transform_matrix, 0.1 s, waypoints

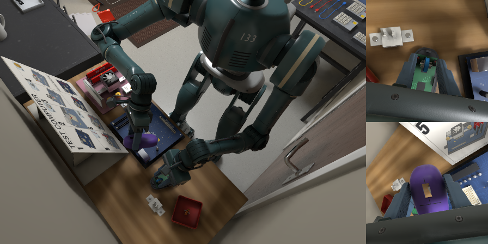R 494 -72 130, 50 17 -85, -45 -78 -43, 55. L 520 70 43, 49 -29 -82, -51 -86 1, 33. Base. Camera 698 205 891, -43 -22 -88, -61 79 10
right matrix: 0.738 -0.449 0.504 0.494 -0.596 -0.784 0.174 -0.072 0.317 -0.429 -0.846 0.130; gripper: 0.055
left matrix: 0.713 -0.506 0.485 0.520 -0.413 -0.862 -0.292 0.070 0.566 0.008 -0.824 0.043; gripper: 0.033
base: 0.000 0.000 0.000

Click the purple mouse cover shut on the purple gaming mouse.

right matrix: 0.781 -0.484 0.395 0.496 -0.570 -0.810 0.134 -0.046 0.256 -0.330 -0.909 0.117; gripper: 0.045
left matrix: 0.713 -0.506 0.486 0.504 -0.409 -0.863 -0.297 0.092 0.569 0.013 -0.822 0.068
